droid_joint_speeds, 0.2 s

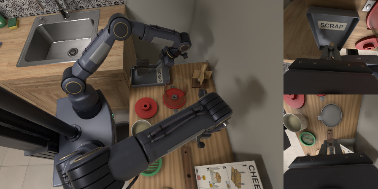R joints -13 33 1 71 -20 80 -63, 538 -166 259, 0 0 -100, 99 -17 0, 21. L joints 6 56 4 61 -28 99 -2, 495 277 102, -56 11 -82, -18 -98 -1, 16. Torso joints 504. Base. Camera 373 -289 886, -1 46 -89, 97 -20 -11

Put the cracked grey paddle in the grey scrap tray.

[0.00, 0.00, 0.00, 0.00, 0.00, 0.00, 0.00, 1.00, 0.06, 0.23, -0.04, 0.01, -0.02, -0.25, 0.03, 1.00, 0.000, 0.000, 0.000, 0.00]
